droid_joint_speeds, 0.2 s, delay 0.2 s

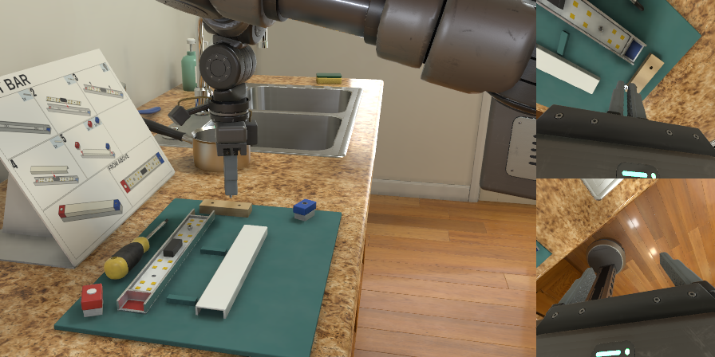R joints -20 137 38 119 -73 41 149, 409 -377 312, 0 0 -100, 0 -100 0, 110. L joints 104 17 -113 95 -70 12 28, 542 141 71, 0 0 -100, 65 -76 0, 8. Torso joints 778. Camera -13 859 427, 52 -78 -35, -83 -55 0

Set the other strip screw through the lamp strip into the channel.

[0.01, -0.01, 0.00, 0.01, -0.01, 0.00, 0.00, 0.00, 0.05, 0.45, -0.04, 0.31, -0.04, -0.14, 1.83, 0.95, -0.002]
